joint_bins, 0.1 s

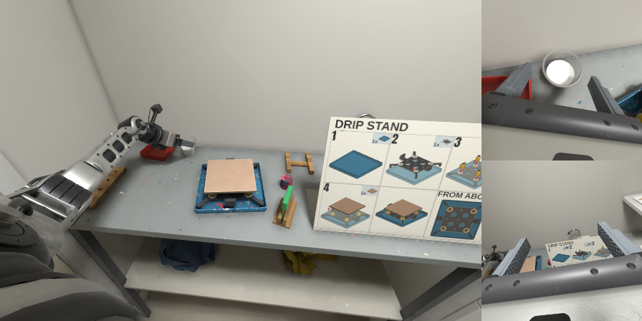R joints 102 61 -37 123 -97 76 39, 396 -179 585, 86 48 -19, 49 -87 0, 110. L joints 24 52 0 55 -105 46 -37, 554 607 70, 78 2 -62, 3 -100 1, 91. Torso joints 464. Base. Head 33 38. Camera 112 47 500, 66 43 -61, 55 -84 0

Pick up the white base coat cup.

128 128 128 128 128 128 128 255 136 122 125 115 129 125 118 208 128 128 128 128 128 128
